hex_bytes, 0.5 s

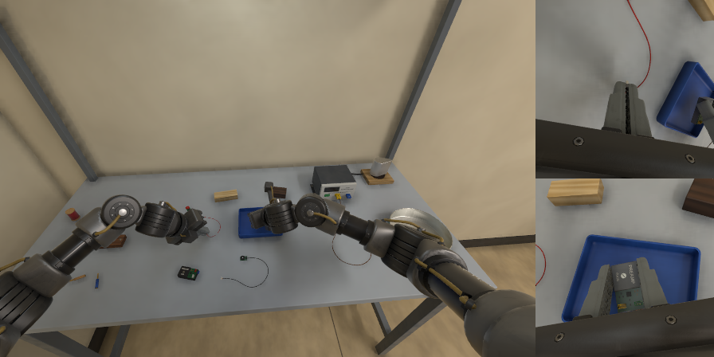R -31 601 520, -32 69 64, 89 0 45, 29. L -208 614 456, 33 83 45, 79 -50 34, 2. Camera 646, 0 65 76, 100 0 0

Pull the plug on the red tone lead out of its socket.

74B8028A2800800800FF27F07E3830800800800FFA
